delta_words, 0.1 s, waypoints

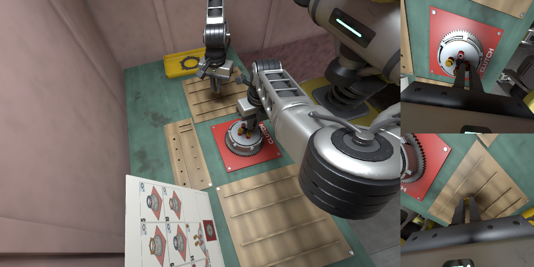R 15 507 531, 0 100 1, -93 0 38, 11. L 127 507 354, 0 100 0, 95 0 30, 11. Base. Camera 599, -8 84 54, 100 9 0

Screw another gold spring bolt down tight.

R up 1 cw 1 close 11 L left 1 up 1 tipaway 0 open 10 B500500500
